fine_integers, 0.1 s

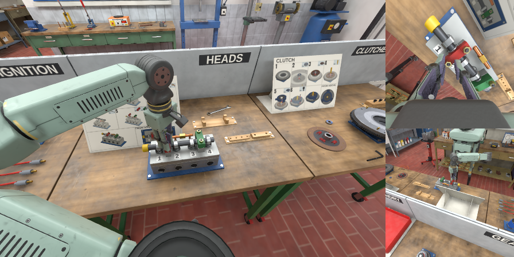R 582 16 155, 0 0 -100, 75 -66 -1, 21. Base. Head -10 44. Camera 237 -14 544, 71 -12 -69, -17 -98 0
58242,1645,15543,-28601,-12848,42,2071,0,0,0,-1739,7680

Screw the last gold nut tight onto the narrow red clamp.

58260,1744,15543,-24134,-20029,67,2075,8,1,0,-1721,7671
